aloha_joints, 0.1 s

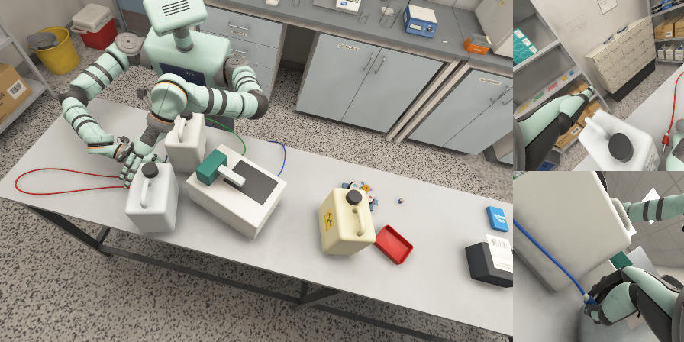R joints 89 40 -57 81 140 -51 -46, 574 78 58, 10 54 -84, -12 84 53, 10, tips 14 26 104, 22 48 106, 5 50 104. L joints 117 53 -57 72 116 -99 75, 645 103 251, -3 -25 -97, -99 13 0, 25, tips 47 -87 62, 23 -121 81, 4 -129 86. Torso joints 145. Base. Camera 976 422 853, -53 -3 -85, -22 97 11
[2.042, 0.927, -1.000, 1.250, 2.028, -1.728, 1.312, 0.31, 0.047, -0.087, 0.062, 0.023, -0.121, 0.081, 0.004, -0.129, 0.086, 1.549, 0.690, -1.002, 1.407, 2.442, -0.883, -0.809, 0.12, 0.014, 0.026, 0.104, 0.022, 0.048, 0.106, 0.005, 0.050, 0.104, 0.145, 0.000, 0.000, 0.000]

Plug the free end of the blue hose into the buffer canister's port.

[2.041, 0.925, -1.000, 1.245, 2.027, -1.727, 1.309, 0.31, 0.046, -0.087, 0.062, 0.023, -0.120, 0.082, 0.004, -0.128, 0.087, 1.550, 0.679, -0.998, 1.383, 2.448, -0.894, -0.817, 0.00, 0.013, 0.042, 0.099, 0.018, 0.038, 0.102, 0.005, 0.045, 0.102, 0.145, 0.000, 0.000, 0.000]
